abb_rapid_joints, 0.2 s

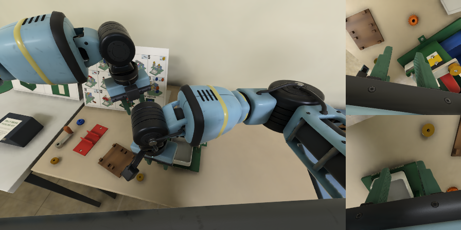R joints 101 8 -91 110 -101 92 -57, 344 35 903, 0 0 -100, 35 94 0, 44. L joints 121 28 -95 99 96 -87 -85, 494 102 999, 2 0 -100, 41 -91 1, 37. Torso joints 440. Base. Head -3 50. Camera 172 -4 1347, 64 -3 -77, -5 -100 0
T_ROB_R: MoveAbsJ [101.4,8.4,-91.1,110.5,-101.3,91.6,-57.2], vmax, fine, tool0;
T_ROB_R: g_MoveTo 44.3;
T_ROB_L: MoveAbsJ [120.9,27.8,-95.2,98.5,96.0,-87.3,-85.3], vmax, fine, tool0;
T_ROB_L: g_MoveTo 37.4;
Set_torso [440.3];
Set_base [0.0,0.0,0.0];
Set_head [-2.8,50.4];

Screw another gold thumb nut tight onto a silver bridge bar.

T_ROB_R: MoveAbsJ [99.9,0.2,-92.9,103.1,-103.1,90.3,-59.1], vmax, fine, tool0;
T_ROB_L: MoveAbsJ [120.6,36.0,-96.7,104.6,95.2,-86.4,-74.5], vmax, fine, tool0;
Set_base [0.2,0.1,0.0];
